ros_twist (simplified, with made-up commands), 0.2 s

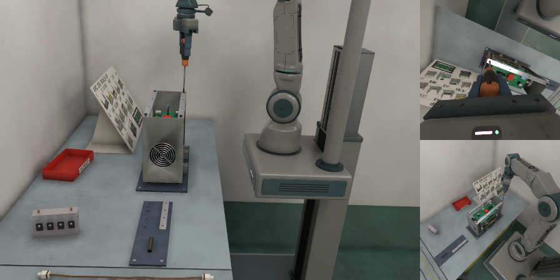R 409 -183 405, 0 0 -100, -45 90 0, 31. Base. Camera 388 1250 639, -6 -92 -38, -100 4 6

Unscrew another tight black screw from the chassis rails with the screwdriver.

twist: {linear: {x: -0.001, y: 0.000, z: 0.000}, angular: {x: 0.00, y: -0.01, z: 1.90}}
gripper: {position: 0.022}
cmd_vel: {linear: {x: 0.000, y: 0.000}, angular: {z: 0.00}}
